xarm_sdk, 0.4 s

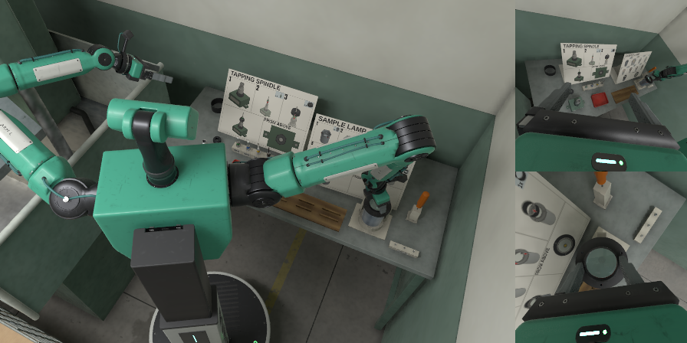R 203 -705 970, 4 -28 -96, -98 -18 1, 67. L 563 42 1346, 23 -78 -58, -85 -45 27, 110. Base. Camera -562 -188 2283, 59 -5 -81, -9 -100 -1
right.set_servo_cartesian([203.4, -705.4, 970.0, 179.4, -16.7, -79.6])
right.set_gripper_position(514)
left.set_servo_cartesian([562.7, 41.9, 1345.9, 155.2, -50.3, -42.3])
left.set_gripper_position(850)
base.move(0.0, 0.0, 0.0)

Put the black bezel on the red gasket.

right.set_servo_cartesian([203.0, -705.5, 970.1, 179.5, -16.7, -79.6])
right.set_gripper_position(622)
left.set_servo_cartesian([562.2, 42.5, 1346.2, 155.2, -50.4, -42.3])
base.move(-0.1, 0.0, 0.0)
